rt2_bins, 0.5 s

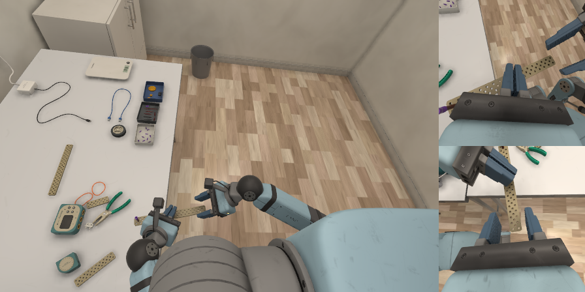R 302 260 168, -13 77 -63, 99 17 0, 46. L 285 356 158, 79 -29 -54, -35 -94 0, 2. Camera 61 308 871, 56 -13 -82, -2 -99 14

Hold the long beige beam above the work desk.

0 122 160 102 124 125 134 129 128 128 128 128 128 128 255
